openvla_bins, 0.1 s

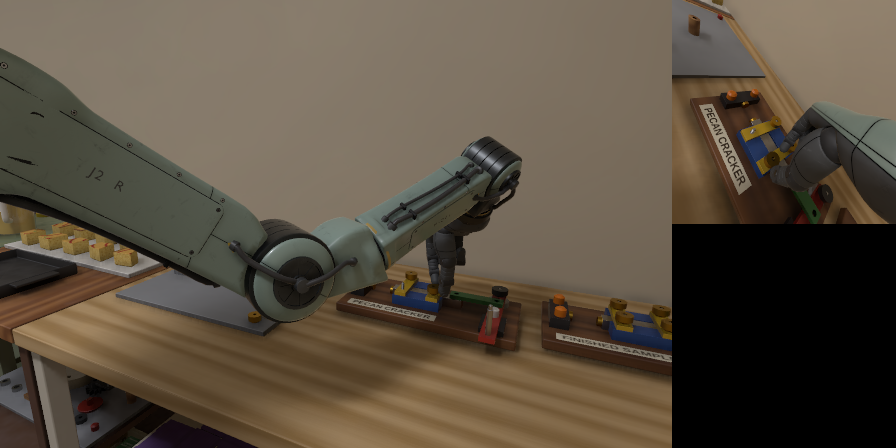R 197 110 764, -1 97 24, -5 -24 97, 14, tips 19 32 149, 21 79 150, 8 52 89, -13 48 80. Base. Camera 362, 0 -97 -24

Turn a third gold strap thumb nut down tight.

117 129 121 128 128 128 34 128 128 128 128 128 128 128 128 128 128 128 128 128 128 128
